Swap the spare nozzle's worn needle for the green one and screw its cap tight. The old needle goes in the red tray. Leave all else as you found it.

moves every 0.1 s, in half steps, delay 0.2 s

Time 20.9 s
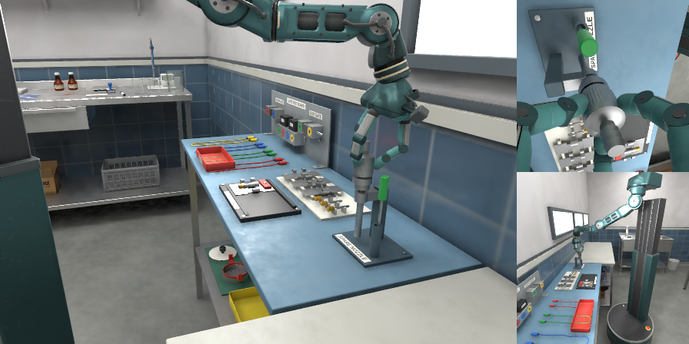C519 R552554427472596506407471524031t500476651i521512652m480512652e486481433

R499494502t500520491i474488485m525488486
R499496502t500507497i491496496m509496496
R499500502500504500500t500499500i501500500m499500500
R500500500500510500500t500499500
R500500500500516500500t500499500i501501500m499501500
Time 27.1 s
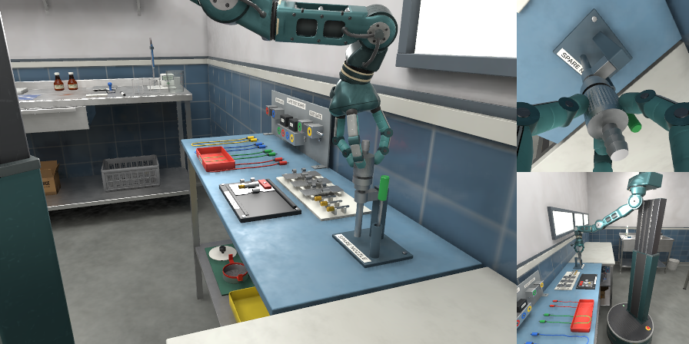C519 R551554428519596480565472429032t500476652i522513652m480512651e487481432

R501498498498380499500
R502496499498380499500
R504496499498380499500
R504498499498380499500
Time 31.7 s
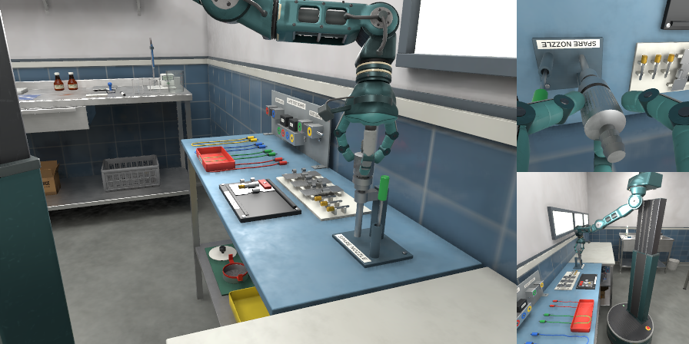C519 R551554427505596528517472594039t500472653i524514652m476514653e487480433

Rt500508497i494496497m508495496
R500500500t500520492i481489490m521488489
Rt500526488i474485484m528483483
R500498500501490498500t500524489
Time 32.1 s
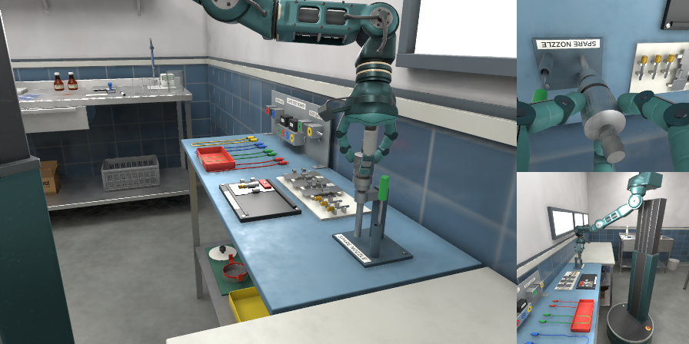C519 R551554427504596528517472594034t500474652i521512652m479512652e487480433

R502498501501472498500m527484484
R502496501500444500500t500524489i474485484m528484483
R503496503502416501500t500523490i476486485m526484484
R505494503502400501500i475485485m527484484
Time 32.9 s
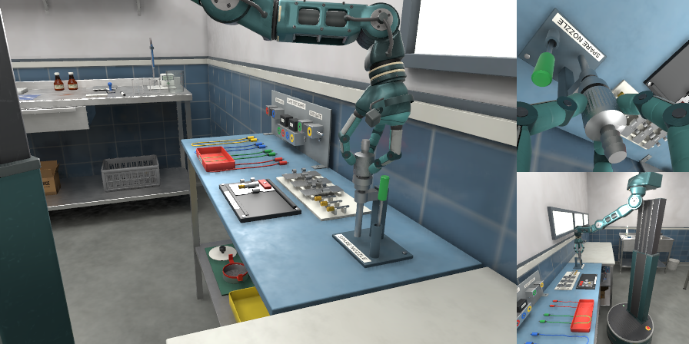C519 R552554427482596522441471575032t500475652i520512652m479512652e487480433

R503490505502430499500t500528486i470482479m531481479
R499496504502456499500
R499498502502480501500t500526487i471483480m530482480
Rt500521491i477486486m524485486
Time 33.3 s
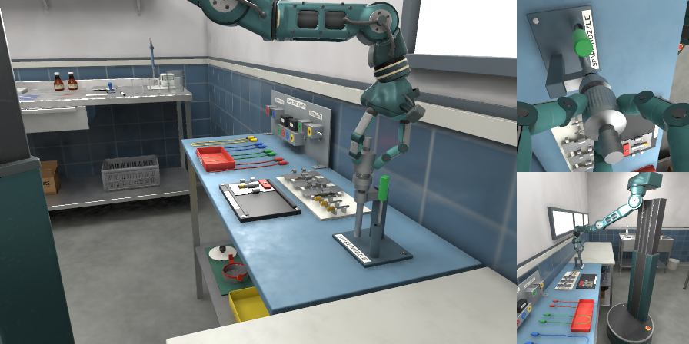C519 R552553427473596507407472526031t500475652i520512651m480512652e486481433

R498500499500500500500t500518492i480488489m521487488
Ri480488489m521487488
R498500499t500519492i480488489m521487488
R498494499
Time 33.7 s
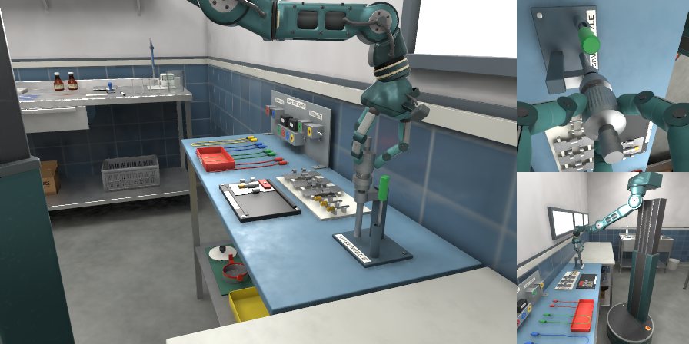C519 R552553427473596507407472523032t500475652i521512651m480512652e487481433

R498484499500502500500
R500468500500506500500
R498448499500510500500
R488440499500510500500t500520491i478487487m523486487
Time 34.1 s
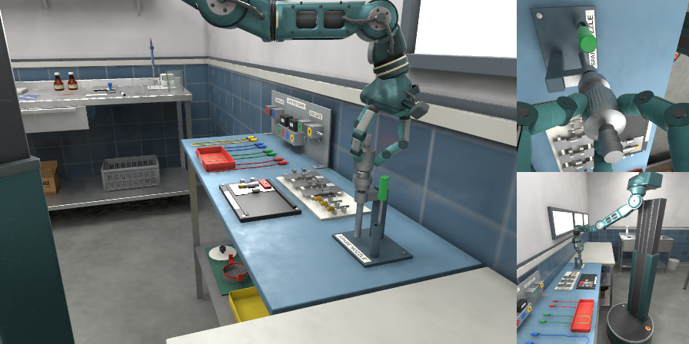C519 R552550427473596507407472525032t500475652i521512651m480512652e486483433

R468450496501512498500t500523490i476485485m525484485
R441470490501514498500t500525488i473483482m528483482
R414488487499514496500t500526487i472483481m529482481
R398500485499514496500m529482481
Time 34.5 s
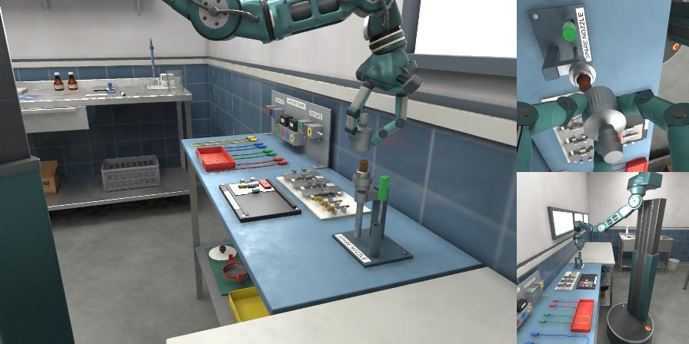C519 R548541427475596509409473532032t500475652i520512651m480512652e482488433

R394512486499516496500t500525488i473483482m528483482
R404532487499516496500i473483483m528483482
R422560489499512498500
R448584492499508498500
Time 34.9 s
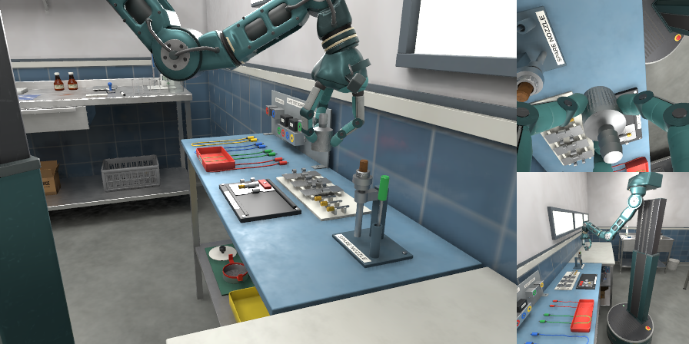C519 R525543424481597511413477543031t500475652i520512651m480512652e460508433

R474600495
R490606497t500524488i474483483m528483482
R500608500
R500608500500500500500i474484483m527483483
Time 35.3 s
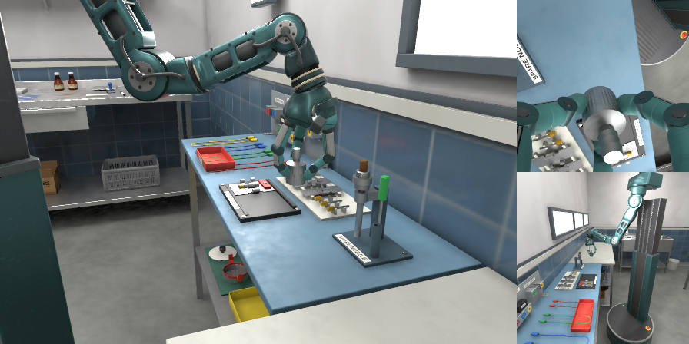C519 R518563423482598512414478546031t500475652i520512651m480512652e449515433

R500604500i474483483m528483483
R500594500
R502580501i473483483m528483482
R502558501i473483483m528483482
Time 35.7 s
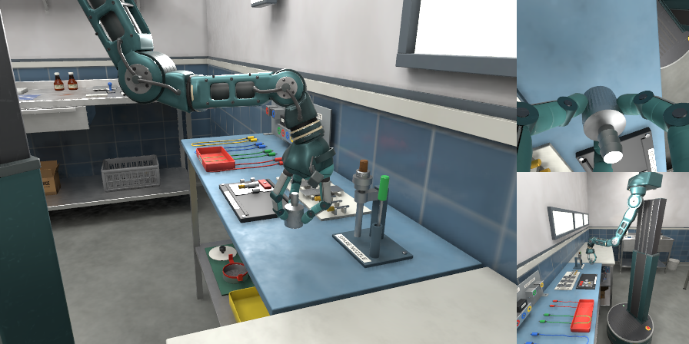C519 R518585423481597512414478546031t500475652i520512651m480512652e449515433

R500536500i474483483m528483482
R500520500i474483483m528483483
Ri474483483m528483483
Ri473483482m528483482
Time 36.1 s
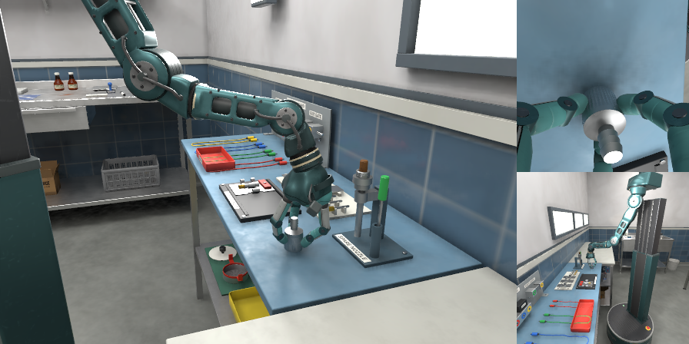C519 R518594423481598512414478546031t500475652i520512651m480512652e451514433

Rt500525488i473483482m528482482
Ri473483482m528482482
Rt500513495i485491493m515490493
R500502500500498500500t500499500i499500500m501500500
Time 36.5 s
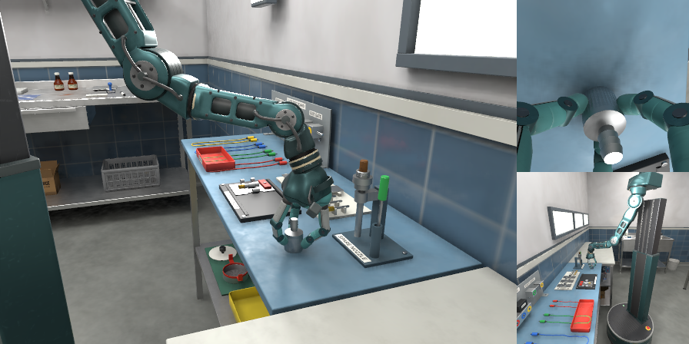C519 R518594423482598512414479546031t500475652i520512651m480512652e451514433

Ri501500500m499500500
R498502499500500500500t500499500i501501500m499501500
R500496500500502500500t500499500i501501500m499501500
R500486500t500498500i502501500m499501500
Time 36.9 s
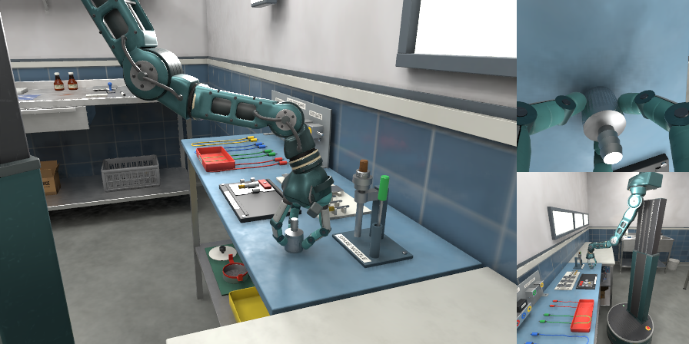C519 R518594423482598511414479546036t500473652i522513652m478513652e451514433

R500466500t500495500i504503500m495503500
R498444499t500496500
R500424500i503502501
R502406501500498500500
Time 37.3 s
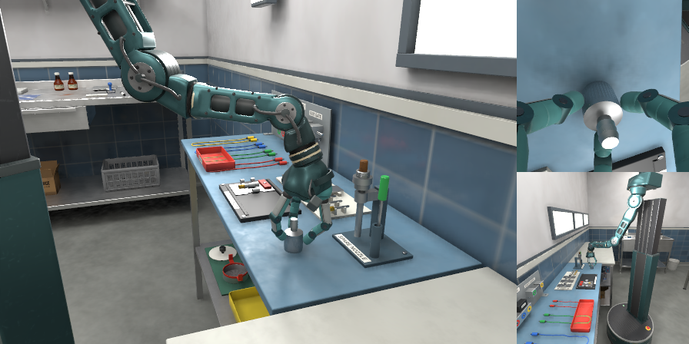C519 R518588423482598512414479547045t500469653i526515652m473515652e449515433

R507396504497494495500
R515394506494488490500
R521398508491484487500
R527398509492480485500
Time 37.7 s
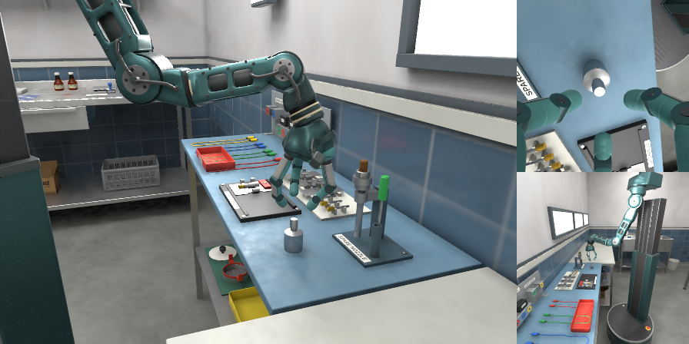C519 R519567423486599509411484543047t500468653i527516653m472516653e447516434

R539406510492480483500
R557420513494484484500
R578444517495488488500
R596474522
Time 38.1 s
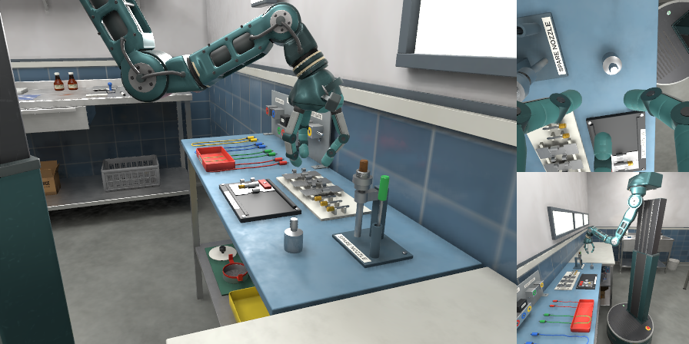C519 R526549425496600502406495533047t500468653i527516653m472516653e449515435

R598500520499498498500
R586516519
R559530512
R529544506
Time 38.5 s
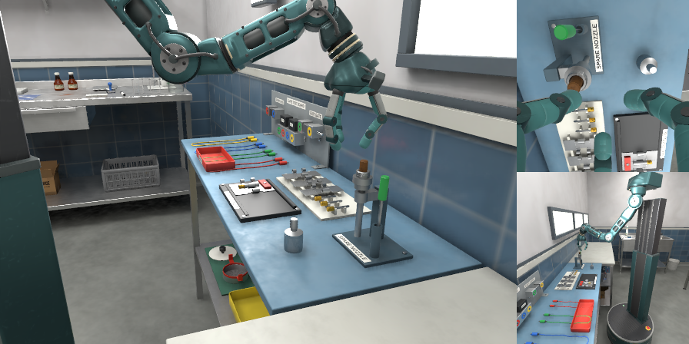C519 R547546429499600500404499529047t500468653i527516653m472516653e466504437

R510548503
R501538502
R500522500
R498512499
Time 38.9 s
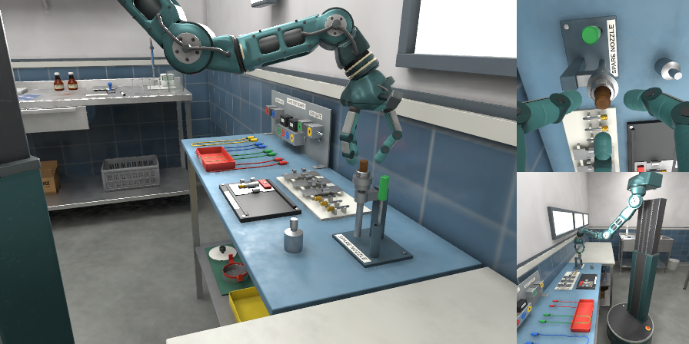C519 R551553430499600500404499529047t500468653i527516653m472516653e469502437

hold
R500500500
hold
Rt500515501i492495502m488507500
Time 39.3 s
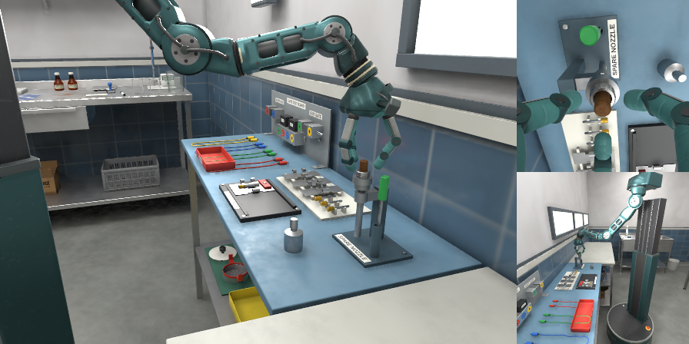C519 R551555430500600500404500529047t500468653i527516653m472516653e468503437

Ri489494500
Rt500514500i488493499
Rt500507499i486492496
Ri486492495
Rt500503498i486492494
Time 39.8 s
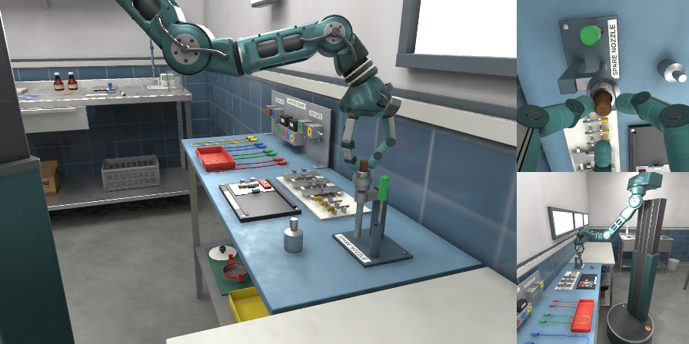C519 R551555430500600500404500529039t500483654i518510653m461522653e468503437

Rt500506497i485491492
Rt500509496i485491492
Rt500512495
Rt500515493i486492492
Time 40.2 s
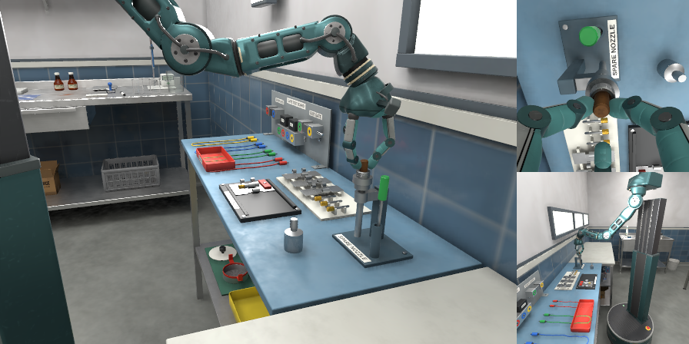C519 R551555430500600500404500529035t500482654i512507652m460523653e468503437

Rt500517492
hold
hold
R499488502500498500500
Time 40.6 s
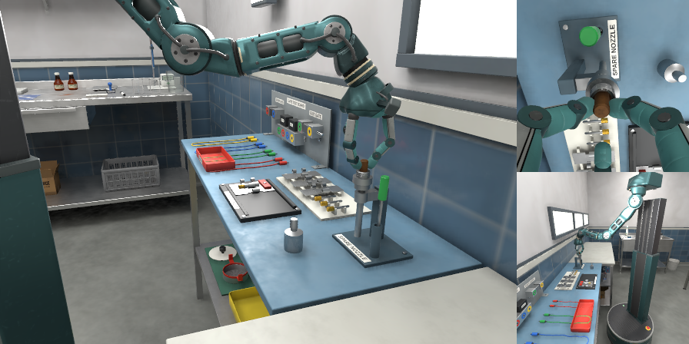C519 R551555430500600500404500529034t500484653i512507652m460523653e468503437

R500472500
R500448500
R500426500
R500404500
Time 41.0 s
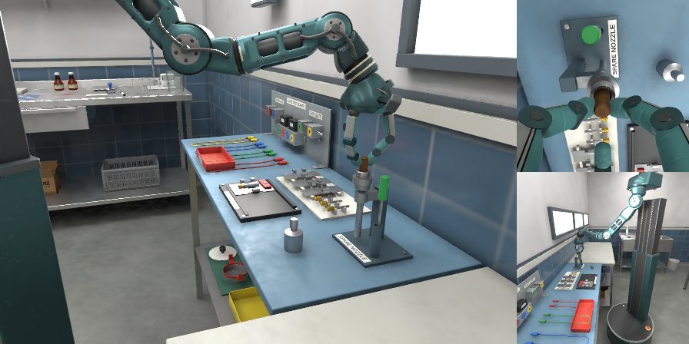C519 R551552430500600500404500528034t500484653i512507653m460523653e469502437

R500390500
R500386500
R499394502
R496414507
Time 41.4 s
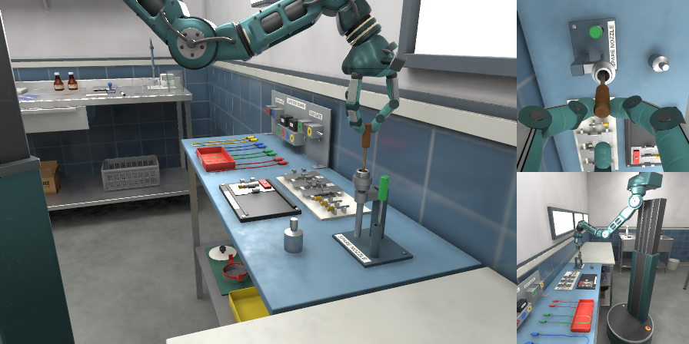C519 R551531430500600500404500528034t500484653i512507653m460523653e474498437

R489438518504500501500
R473468538507500504500
R457490561509500505500
R445502581511498505500
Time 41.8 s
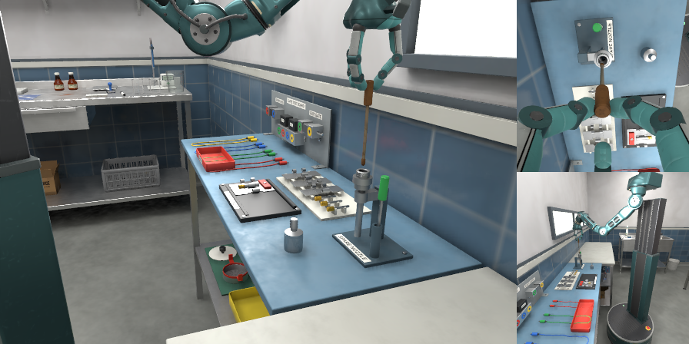C519 R550516431500600501404500528034t500484653i512507653m460523653e477494437

R439504589515498504500
R435504594515498504500
R435504594515498506500
R438504593515498506500
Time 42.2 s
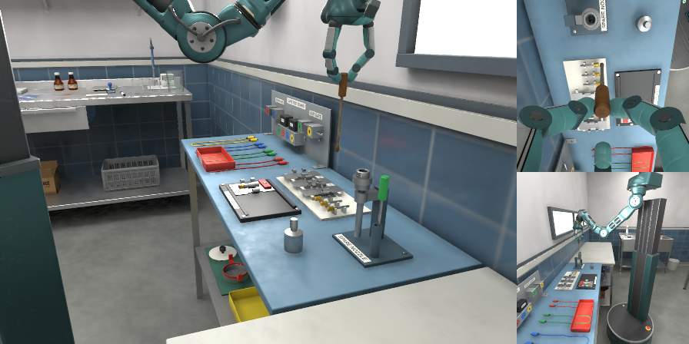C519 R538515449498599511404495527034t500484653i512507653m460523653e471500444

R438506593517498507500
R436508592517498507500
R436512592515498506500
R436516592515498506500
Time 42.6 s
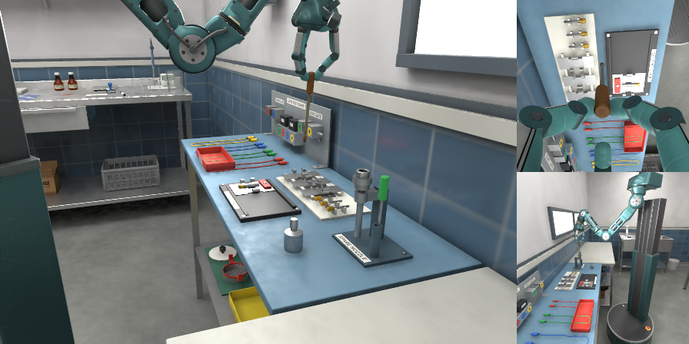C519 R526516467494598520404489525034t500484653i512507653m460523653e466503450

R438520593515498506500
R438524591515498504500
R439528589515498504500
R438530591517500505500
